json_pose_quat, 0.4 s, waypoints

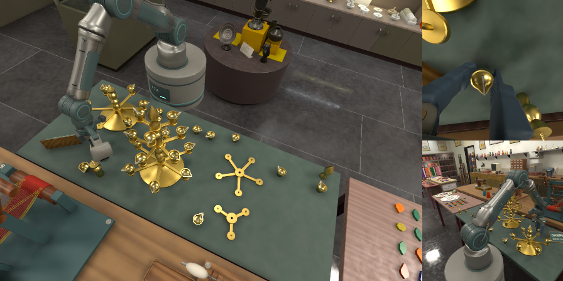R 637 74 27, 1 2 -100, 26 96 3, 33. Base. Camera 874 710 878, -53 -26 -81, -54 84 9
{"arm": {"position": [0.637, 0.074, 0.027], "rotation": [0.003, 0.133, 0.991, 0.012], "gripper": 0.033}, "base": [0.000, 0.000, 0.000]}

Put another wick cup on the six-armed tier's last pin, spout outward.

{"arm": {"position": [0.610, 0.050, 0.103], "rotation": [0.002, 0.117, 0.993, 0.012], "gripper": 0.029}}
